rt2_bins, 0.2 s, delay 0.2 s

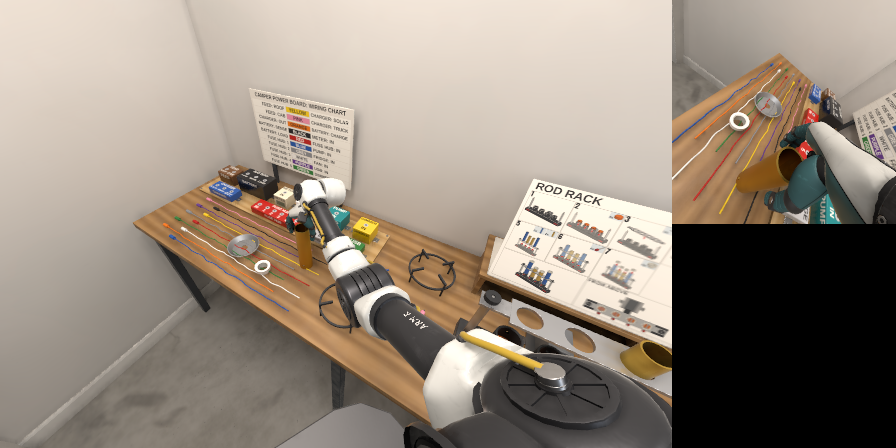R 662 -229 168, 0 0 -100, 87 50 0, 66, tips 15 6 124, 24 87 126, 6 88 126, -10 41 66, -21 39 59. Base. Head -28 42. Camera 67 -43 763, 66 -35 -67, -47 -88 0

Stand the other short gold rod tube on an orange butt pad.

0 128 128 128 128 128 128 107 128 129 128 128 126 128 128 126 128 128 128 128 128 128 128 128 128 128 128 128
